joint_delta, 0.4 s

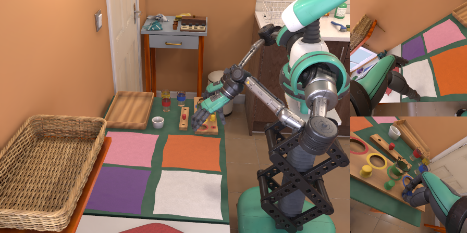R joints 55 73 -84 129 18 -62 75, 413 -235 824, 4 -9 -100, 100 1 4, 6, tips 15 34 124, 22 49 124, 6 61 125, -10 43 56, -22 42 51. L joints 27 77 -11 135 55 -89 61, 426 305 1035, 0 0 -100, -95 -30 0, 96, tips 15 12 123, 21 -106 124, 4 -106 125, -13 -107 122, -28 -104 102. Torso joints 276. Base. Camera 437 1499 1782, 8 -85 -52, -99 -10 1

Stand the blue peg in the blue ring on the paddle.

R501494488490489507508494t500512496i500499500m500488494r500500500l500500500 L503498498499499498499500 B500500500
